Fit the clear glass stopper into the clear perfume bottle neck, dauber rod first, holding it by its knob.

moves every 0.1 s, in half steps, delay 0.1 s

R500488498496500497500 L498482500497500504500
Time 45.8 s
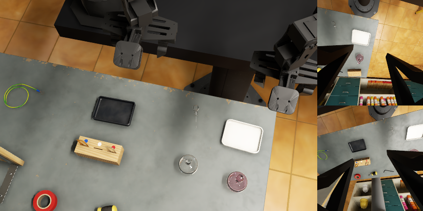C565 R479663362499600501597501475066 L555675343501600501597499474066

R508494499496498499500
R521502497493496503500
R543522495482496511500
R566550493466498523500
R581580490448496530500
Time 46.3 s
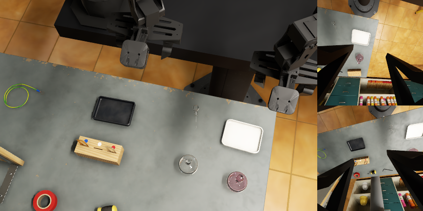C565 R483667362494600494596505474066 L555674343502600501597499474066

R588602487436492530491
R584616484433484523500
R578624485436478515493
R571626486446472507500
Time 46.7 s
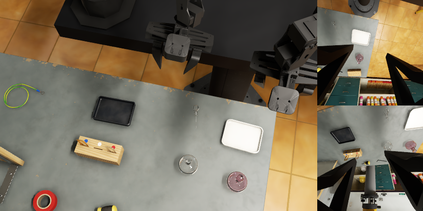C565 R497685360481590460596509475050 L555674343502600501597499474066

R569628486454466498492
R565628487465464490500
R561628488477464482493
R552620495491468484500
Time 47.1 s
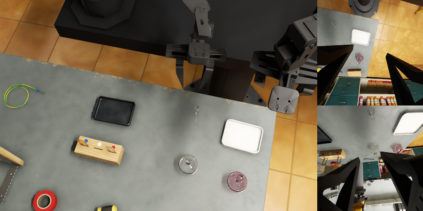C565 R508707358492579439599501489035 L555674343502600501597499474066

R541606499499476492500
R529582499504484501500
R518558499503492505500
R517532497502496502500
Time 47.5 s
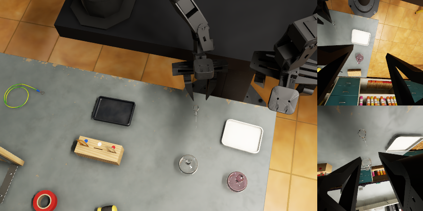C565 R512724358499580440600500498035 L555674343502600501597499474066

R517510493500498498497
R515496493498498498497
hold
hold
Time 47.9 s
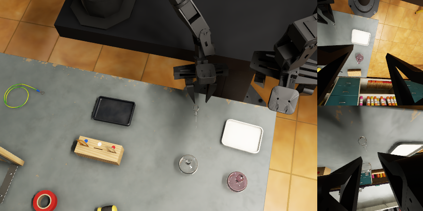C565 R512726358499581441600500499032 L555674343502600501597499474066

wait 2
R499498496498502498500
R489508496501508496500
R487522494501512494500
R488534490501516494500
R493540491
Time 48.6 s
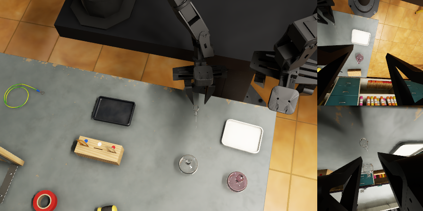C565 R511730358497581442600498493032 L555674343502600501597499474066

R501538494
R507528493
R510518491
hold
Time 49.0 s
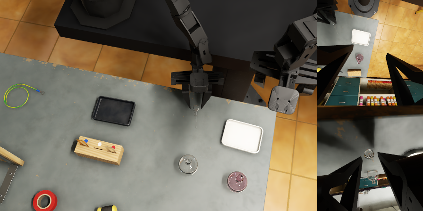C565 R509737358496582442599498490032 L555674343502600501597499474066

hold
hold
R510492491497500495500
R510492491497500495468
R510492491
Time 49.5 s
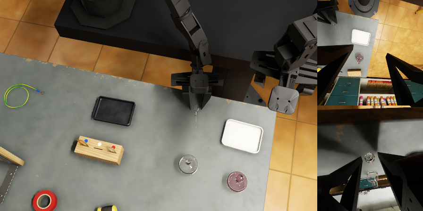C565 R510737358496581442599498490032 L555674343502600501597499474066

hold
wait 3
R508476489497500495500
R505458483493504491500
R503428468494520479500
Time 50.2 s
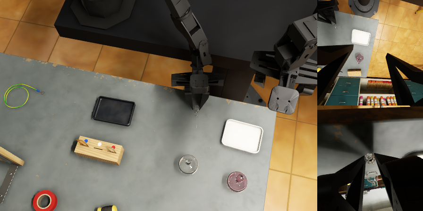C565 R510737358496581442600498490018 L555674343502600501597499474066

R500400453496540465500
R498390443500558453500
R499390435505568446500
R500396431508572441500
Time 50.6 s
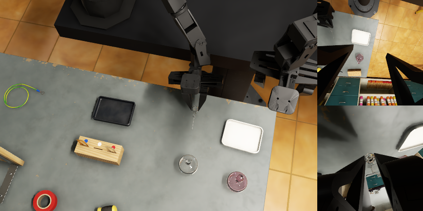C565 R508726352496583445591480464018 L555674343502600501597499474066

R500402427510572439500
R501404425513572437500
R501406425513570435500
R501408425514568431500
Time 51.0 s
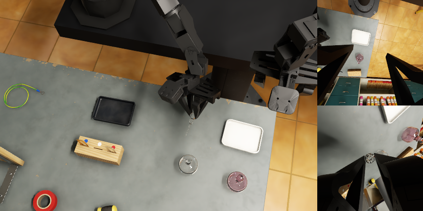C565 R506717342502589454560462430018 L555674343502600501597499474066

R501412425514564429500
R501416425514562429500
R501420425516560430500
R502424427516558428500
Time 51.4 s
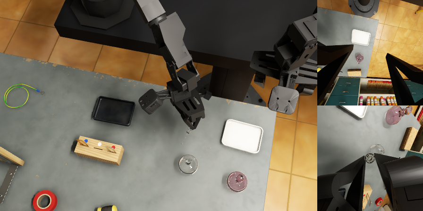C565 R505709332519590460516457411018 L555674343502600501597499474066

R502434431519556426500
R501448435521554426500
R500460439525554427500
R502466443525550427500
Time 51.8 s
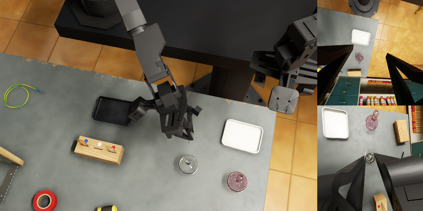C565 R504702322541583462473472408018 L555674343502600500597499474066

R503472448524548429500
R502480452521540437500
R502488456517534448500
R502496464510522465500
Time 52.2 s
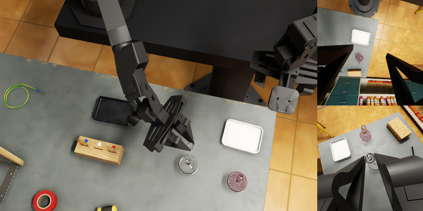C565 R504702316559571462446499416018 L555674343502600500597499474066

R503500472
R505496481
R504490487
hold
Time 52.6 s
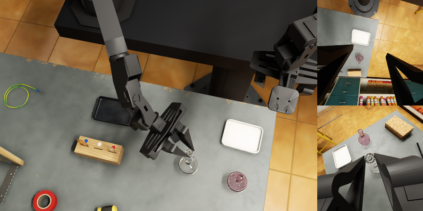C565 R504705314562568461442506419018 L555674343502600500597499474066

R502480488
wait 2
R499474494496502497500
R496470497
R497460493
R497454491494500499500
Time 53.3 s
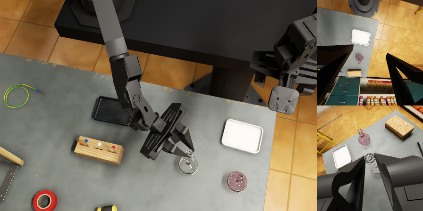C565 R504705314562568462442507419018 L555674343502600500597499474066

R499460492496500501500
R501470492497498506500
R503476492499498506500
R507482495503496509500
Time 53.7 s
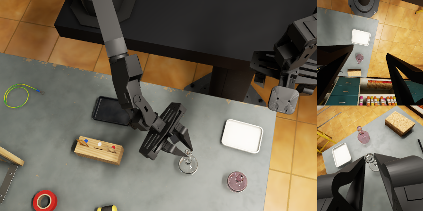C565 R503706314560571464441508419018 L555674343502600500597499474066

R509486493503496509500
R509494493504496511500
R508506491
R505518493499498506500
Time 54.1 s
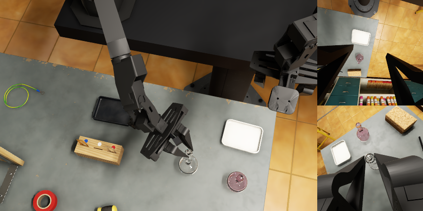C565 R503707315556576468442508419018 L555674343502600500597499474066

R503528492
R501532492498500502500
R499542496
R492548499501500504500
